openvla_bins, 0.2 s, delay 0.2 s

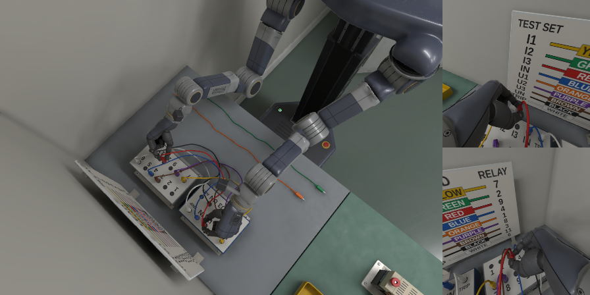R -193 30 950, 9 88 46, -100 9 1, 0, tips 17 36 124, 17 57 126, 7 45 62, -10 43 56, -22 42 51. L -47 234 871, -64 22 73, 6 -94 33, 0, tips 16 -37 124, 16 -58 126, 7 -45 63, -10 -43 56, -22 -42 51. Base. Camera 1082, -5 -34 -94

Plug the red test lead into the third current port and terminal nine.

129 133 142 128 128 128 0 128 127 128 128 129 128 128 128 128 128 128 128 128 128 128 128 133 142 129 127 128 0 128 128 128 128 127 129 128 128 128 128 128 128 128 128 128 128 128 128
